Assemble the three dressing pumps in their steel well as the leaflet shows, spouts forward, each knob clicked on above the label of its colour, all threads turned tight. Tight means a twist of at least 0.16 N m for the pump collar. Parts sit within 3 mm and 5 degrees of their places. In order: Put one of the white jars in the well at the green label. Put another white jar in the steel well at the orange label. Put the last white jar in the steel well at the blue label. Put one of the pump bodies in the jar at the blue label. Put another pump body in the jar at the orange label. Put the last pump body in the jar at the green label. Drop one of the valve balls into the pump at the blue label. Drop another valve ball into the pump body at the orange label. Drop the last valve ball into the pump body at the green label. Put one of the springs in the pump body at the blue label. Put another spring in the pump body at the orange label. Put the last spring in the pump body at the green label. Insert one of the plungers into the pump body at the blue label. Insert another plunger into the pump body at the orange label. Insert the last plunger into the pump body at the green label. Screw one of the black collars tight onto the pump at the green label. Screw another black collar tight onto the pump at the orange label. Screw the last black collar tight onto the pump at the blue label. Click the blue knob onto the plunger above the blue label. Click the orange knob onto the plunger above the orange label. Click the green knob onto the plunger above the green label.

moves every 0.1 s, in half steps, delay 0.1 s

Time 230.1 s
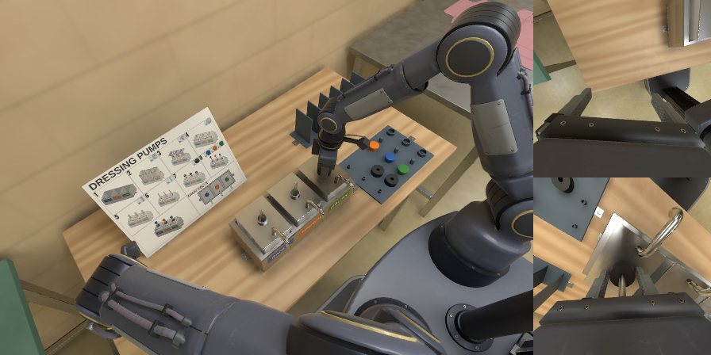C557 R534692381500600500489500401050e576572355 L447656272500600500594500534109e510558246

R503498501500396500500
R504498500500388500500
R504498499498386501500
R502500499498388501500
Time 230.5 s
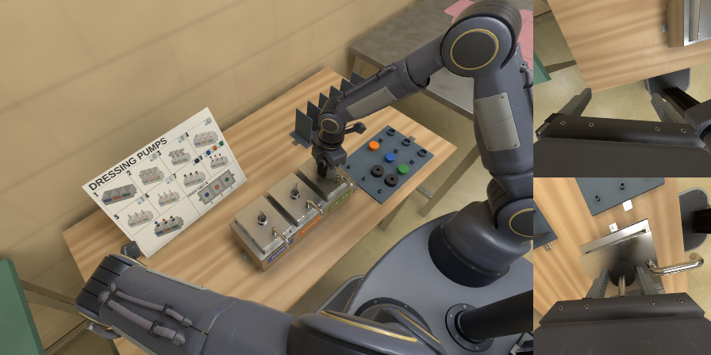C557 R534692381500600500560500420050e581573362 L447656272500600500594500534109e510558246

R503500501501388502500
R502500499501390502500
R502498499500388500500
R502498499500386500500
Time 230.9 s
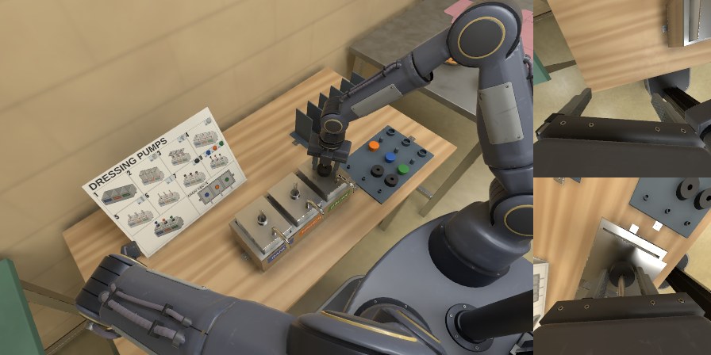C557 R534692381500600500598500478050e585575367 L447656272500600500594500534109e510558246

R502500499500386500500e525518537
R504500499500388500500
R502500499500388500500
R502498499500386500500
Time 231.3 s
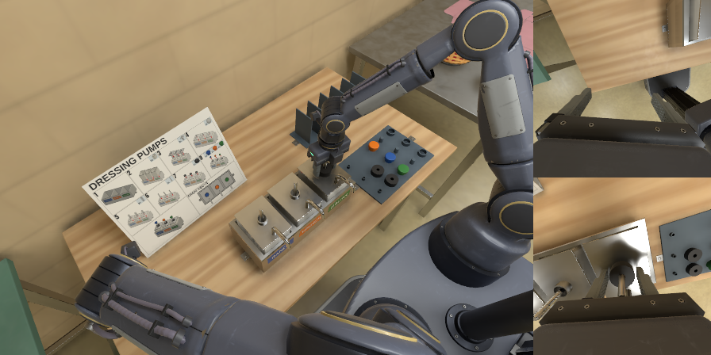C557 R534692381500600500576500564050e590579376 L447656272500600500594500534109e510558246

R502498499500386500500
R502498499500386500500
R502500499500386500500
R502500499500386500500
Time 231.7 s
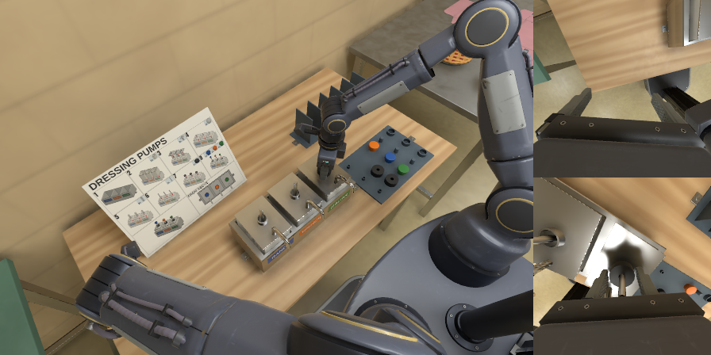C557 R534692381500600500504500600050e594583381 L447656272500600500594500534109e510558246

R504500499500388500500e520526529
R502498499501386502500
R503498501501386502500
R502500499500388500500
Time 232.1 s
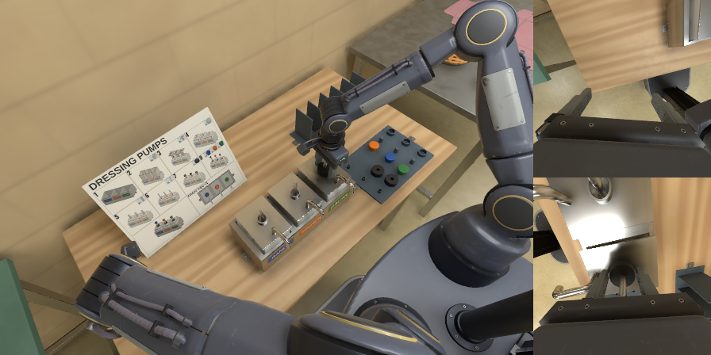C557 R534692381500600500430500572050e598588386 L447656272500600500594500534109e510559246

R504500499500386500500
R502498499500388500500
R502498499500386500500e513528523
R502500499500388500500
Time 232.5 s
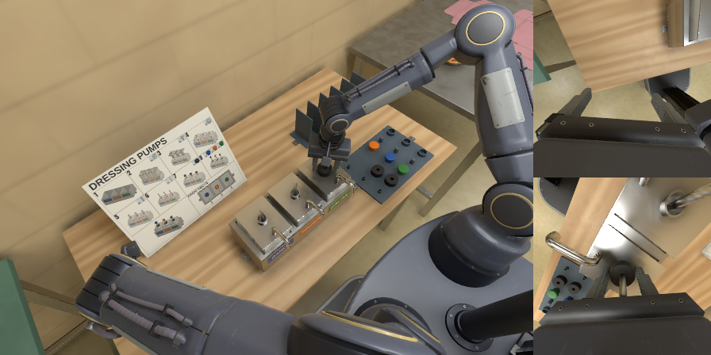C557 R534692381500600500400500498050e600593390 L447656272500600500594500534109e510558246

R502500499501384502500
R502500499501386502500
R504498499500390500500e512532519
R502500499500406500500e512536521
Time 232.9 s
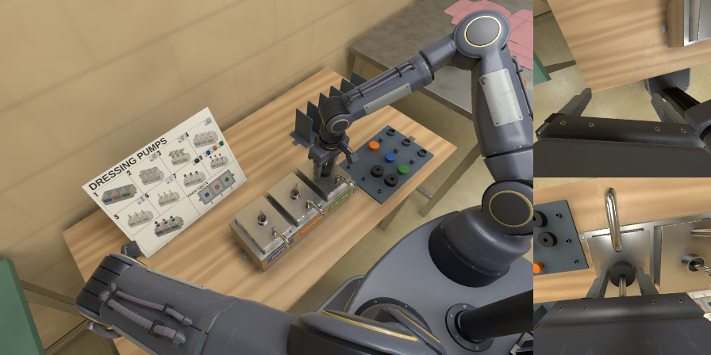C557 R534692381500600500434500425050e603598394 L447656272500600500594500534109e510558246

R502500499500426500500
R502498499500458500500
hold
hold
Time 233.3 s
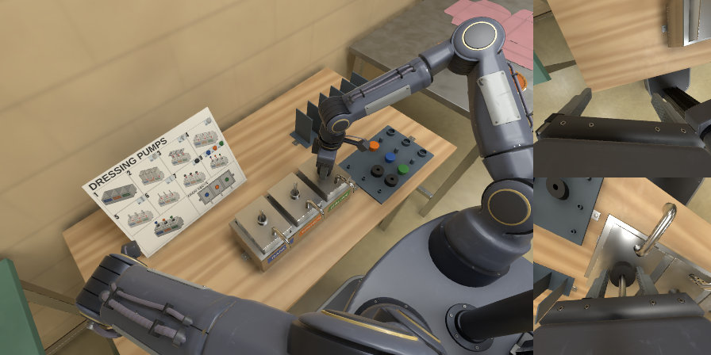C557 R534692381500600500473500404050e604601396 L447656272500600500594500534109e510558246

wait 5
R502500499500500500480
hold
hold
hold
hold
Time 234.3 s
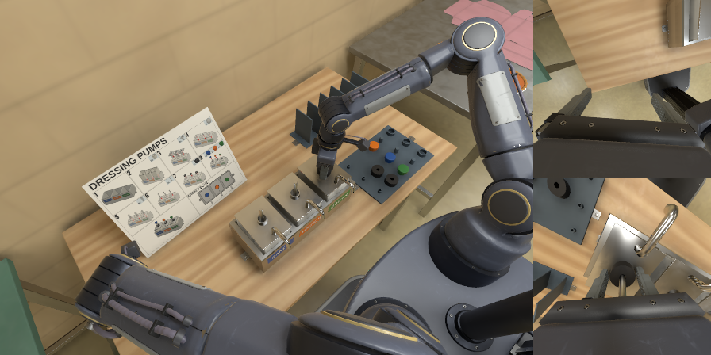C557 R534692381500600500473500404043e604601396 L447656272500600500594500534109e510558246

hold
R504498499500514500500
R504498499500538500500
R502500499500568500500e498490494
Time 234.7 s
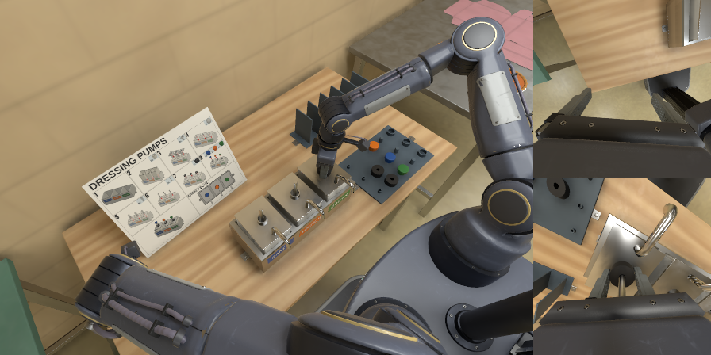C557 R534692381500600500466500406043e604600395 L447656272500600500594500534109e510558246

R502500499500592500500
R502500499500606500500
R502500499500608500500e491478487
R502500499500610500500
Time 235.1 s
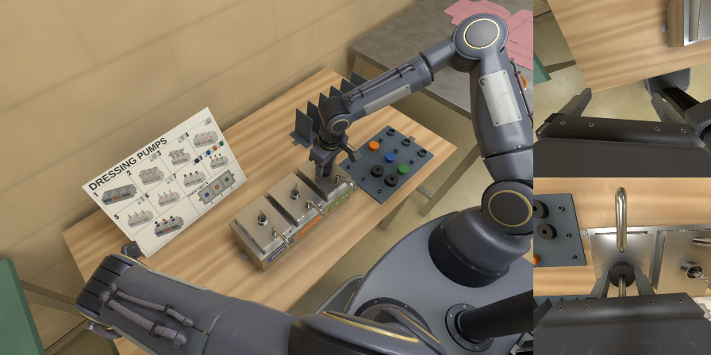C557 R534692381500600500415500447043e602596393 L447656272500600500594500534109e510559246

R502500499500610500500
R502500499500608500500e490480485
R504500500500610500500
R504500500500610500500
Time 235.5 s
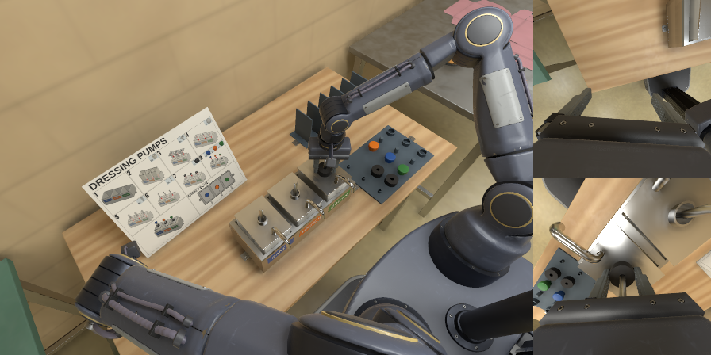C557 R534692381500600500403500523043e600592389 L447656272500600500594500534109e510559246

R504500500500608500500e485480484
R504500499499610498500
R504500499499610498500
R504500499500608500500
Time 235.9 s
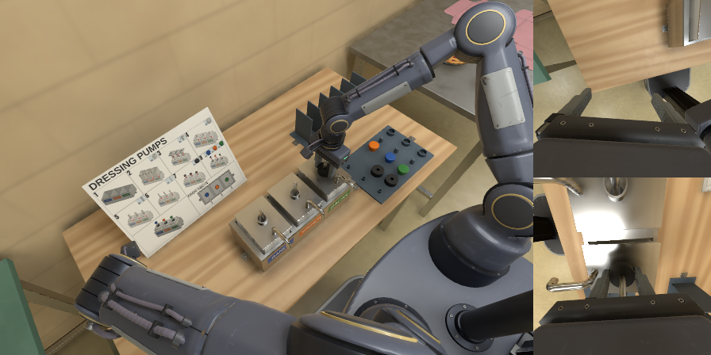C557 R534692381500600500449500586043e597587385 L447656272500600500594500534109e510558246

R504500499499608498500e486484480
R504500499499608498500
R502500499500608500500
R502500499500608500500
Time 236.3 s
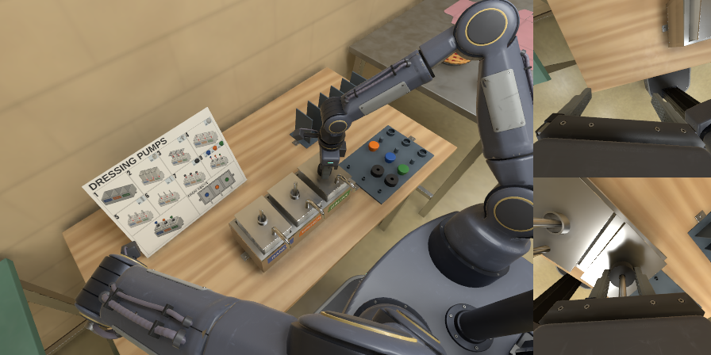C557 R534693381500600500525500597043e594582380 L447656272500600500594500534109e510559246

R502500499500608500500
R502500499500608500500e484486480
R502500499500610500500
R502500499498610501500
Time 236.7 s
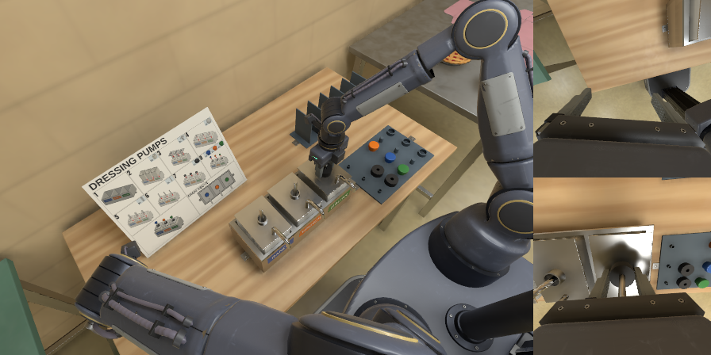C557 R534693381500600500586500551043e590579375 L447656272500600500594500534109e510558246

R502500499500610500500
R502500499500608500500
R502500499500610500500
R502500499500610500500
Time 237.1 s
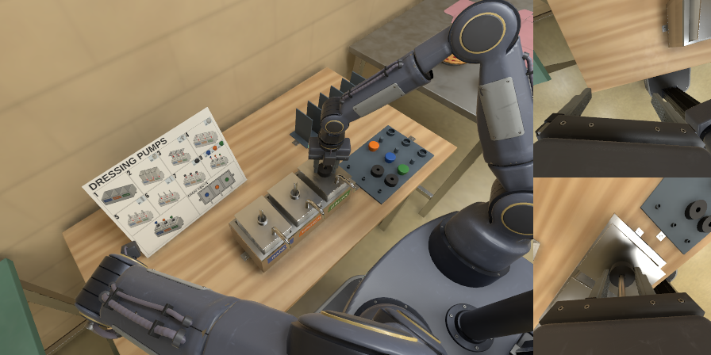C557 R534693381500600500596500473043e585576368 L447656272500600500594500534109e510558246

R502500499500610500500
R502500499500608500500e481494473
R502500499500606500500
R502500499500598500500
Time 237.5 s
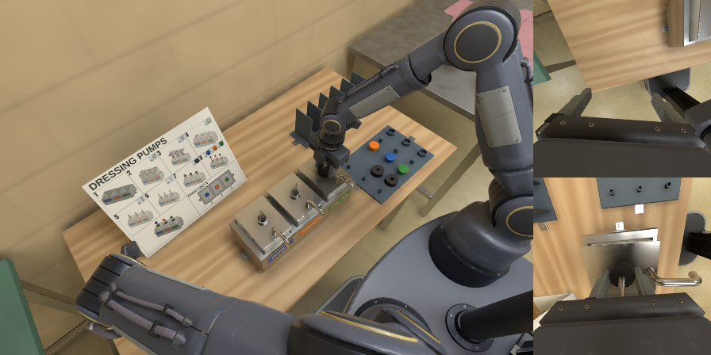C557 R534693381500600500548500412043e581574362 L447656272500600500594500534109e510559246

R502500499500582500500
R502500499500566500500
R502500499500550500500
R503500501500538500500
